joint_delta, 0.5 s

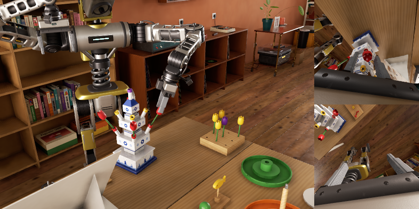R joints 129 59 -81 131 -45 106 -99, 240 -200 1237, 0 0 -100, 0 -100 0, 110. L joints 94 42 -102 87 112 -71 117, 487 156 1011, -8 -33 -94, 98 -21 -1, 44. Torso joints 486. Base. Camera 1525 -210 1505, -87 29 -40, 33 94 -3

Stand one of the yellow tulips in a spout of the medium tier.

L483528509348501435361500
